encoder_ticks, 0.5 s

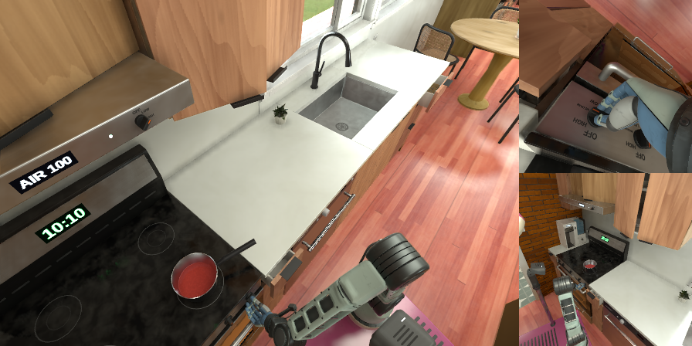R joints -88 12 -6 132 101 -47 141, 501 369 851, 99 14 -2, -4 13 -99, 7, tips 13 28 104, 17 47 106, 4 49 105, -11 41 102, -23 43 92. Camera 215 501 1946, 56 -35 -76, -55 -84 -2
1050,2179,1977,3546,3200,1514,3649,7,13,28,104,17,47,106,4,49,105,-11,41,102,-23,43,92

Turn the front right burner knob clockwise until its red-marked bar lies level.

1036,2170,1991,3556,3215,1495,3658,16,13,23,105,18,52,106,4,54,106,-11,46,102,-24,48,91
